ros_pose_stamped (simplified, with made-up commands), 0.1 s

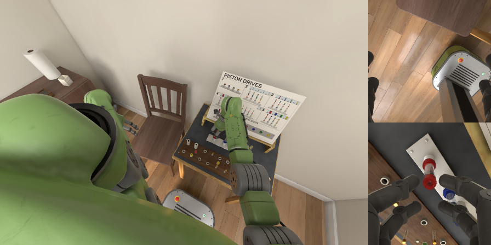R 539 31 120, 0 0 -100, 84 -55 0, 22, tips 18 -19 147, 18 19 146, -18 18 146, -18 -19 146. L 259 504 185, 0 0 -100, 51 -86 0, 126, tips 18 74 147, 18 -74 147, -18 -74 147, -18 74 147. Base. Camera 95 35 831, 49 26 -84, 47 -88 0
right_pose: {position: {x: 0.5393, y: 0.0310, z: 0.1196}, orientation: {x: -0.880, y: -0.475, z: 0.001, w: 0.000}}
right_gripper: {position: 0.0215}
right_thumb: {thumb_x: 0.0184, thumb_y: -0.0186, thumb_z: 0.1466}
right_index: {index_x: 0.0184, index_y: 0.0189, index_z: 0.1464}
right_middle: {middle_x: -0.0184, middle_y: 0.0184, middle_z: 0.1461}
right_ring: {ring_x: -0.0184, ring_y: -0.0188, ring_z: 0.1462}
left_pose: {position: {x: 0.2586, y: 0.5044, z: 0.1846}, orientation: {x: 0.965, y: 0.263, z: 0.001, w: 0.001}}
left_gripper: {position: 0.1261}
left_thumb: {thumb_x: 0.0184, thumb_y: 0.0740, thumb_z: 0.1466}
left_index: {index_x: 0.0184, index_y: -0.0741, index_z: 0.1465}
left_middle: {middle_x: -0.0184, middle_y: -0.0741, middle_z: 0.1465}
left_ring: {ring_x: -0.0184, ring_y: 0.0741, ring_z: 0.1465}
base: {forward: 0.0000, left: 0.0000, turn_left: 0.000}

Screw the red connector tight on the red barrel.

right_pose: {position: {x: 0.5396, y: 0.0293, z: 0.1200}, orientation: {x: -0.880, y: -0.474, z: 0.001, w: 0.000}}
right_gripper: {position: 0.0208}
right_thumb: {thumb_x: 0.0184, thumb_y: -0.0171, thumb_z: 0.1467}
right_index: {index_x: 0.0184, index_y: 0.0179, index_z: 0.1464}
right_middle: {middle_x: -0.0184, middle_y: 0.0181, middle_z: 0.1461}
right_ring: {ring_x: -0.0184, ring_y: -0.0183, ring_z: 0.1462}
left_pose: {position: {x: 0.2588, y: 0.5046, z: 0.1844}, orientation: {x: 0.965, y: 0.262, z: 0.001, w: 0.001}}
base: {forward: -0.0001, left: 0.0000, turn_left: 0.000}
